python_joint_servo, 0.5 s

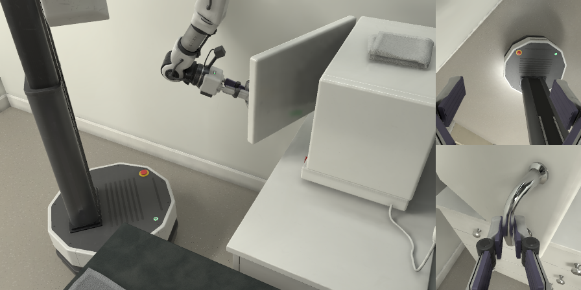R joints 102 36 133 -9 100 -14, 467 -438 995, 86 -36 -37, -38 -93 2, 12. L joints 142 0 126 0 -16 0, 448 247 1086, 0 0 -100, 0 -100 0, 96. Torso joints 810. Camera 92 -1403 1642, 22 75 -63, 95 -30 -2
right.servo_j([1.781, 0.627, 2.319, -0.160, 1.740, -0.243])
right.gripper.move(0.012)
left.servo_j([2.471, -0.002, 2.194, -0.002, -0.275, 0.003])
left.gripper.move(0.096)
torso.move(0.810)

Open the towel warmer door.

right.servo_j([1.663, 0.061, 2.422, 0.226, 1.935, 0.160])
right.gripper.move(0.000)
left.servo_j([2.472, 0.000, 2.196, -0.003, -0.273, 0.003])
